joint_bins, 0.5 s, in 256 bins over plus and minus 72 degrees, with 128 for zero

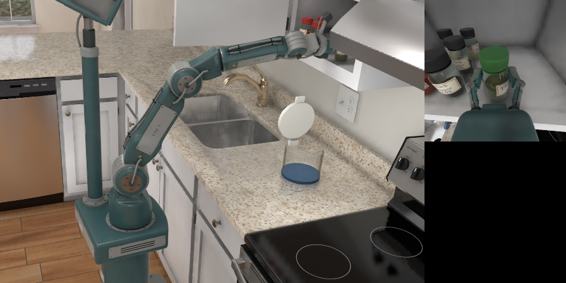R joints 15 21 57 46 22 135, 711 -133 522, 100 1 -6, 1 -100 1, 44. Camera -442 -1406 930, 43 79 -43, 89 -45 6

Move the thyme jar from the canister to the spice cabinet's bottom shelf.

128 128 129 130 128 126 231
